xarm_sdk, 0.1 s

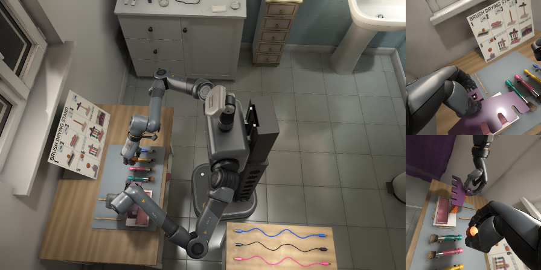R 487 24 249, 1 0 -100, 65 76 1, 22, tips 17 26 123, 25 64 124, 6 65 124, -14 43 57. L 551 207 221, -26 -20 -95, -95 21 21, 24, tips 17 -27 123, 25 -67 125, 6 -67 125, -14 -43 56. Base. Camera 204 591 1597, -4 -44 -90, -99 10 -1
right.set_servo_cartesian([487.2, 23.9, 249.0, 179.6, 0.3, 139.2])
right.set_gripper_position(195)
right.move_thumb(16.8, 25.9, 123.3)
right.move_index(25.1, 64.3, 124.2)
right.move_middle(5.6, 64.6, 124.4)
right.move_ring(-13.6, 42.9, 56.6)
left.set_servo_cartesian([550.6, 207.3, 221.1, 167.3, -14.3, -99.1])
left.set_gripper_position(212)
left.move_thumb(16.9, -26.9, 123.3)
left.move_index(25.4, -67.4, 124.7)
left.move_middle(5.6, -67.4, 124.5)
left.move_ring(-13.6, -43.2, 56.4)
base.move(0.0, 0.0, 0.0)

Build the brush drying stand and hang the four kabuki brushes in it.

right.set_servo_cartesian([487.2, 23.8, 249.1, 179.6, 0.3, 139.2])
right.set_gripper_position(61)
right.move_thumb(17.8, 36.6, 120.9)
right.move_index(25.1, 59.0, 122.7)
right.move_middle(5.6, 59.6, 122.8)
right.move_ring(-13.5, 42.9, 56.6)
left.set_servo_cartesian([550.7, 207.4, 215.9, 167.3, -14.3, -99.1])
left.set_gripper_position(83)
left.move_thumb(18.4, -45.7, 117.7)
left.move_index(24.4, -56.5, 121.6)
left.move_middle(5.6, -57.8, 121.5)
left.move_ring(-13.5, -43.3, 56.4)
